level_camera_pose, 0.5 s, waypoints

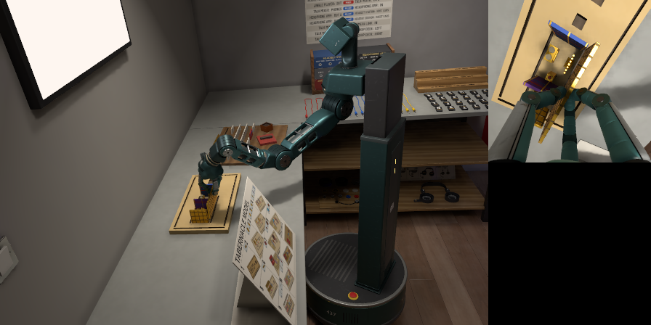R -227 889 1390, -6 99 16, 99 8 -13, 2, tips 0 -14 153, 5 3 151, -6 4 153. Base. Camera 992, -6 48 87, 99 11 0
R443722598494599516599508487002t500500500i500500500m500500500 B500500500

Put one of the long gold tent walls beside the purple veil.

R444725598494599516599509487000t500514493i486491491m517490489
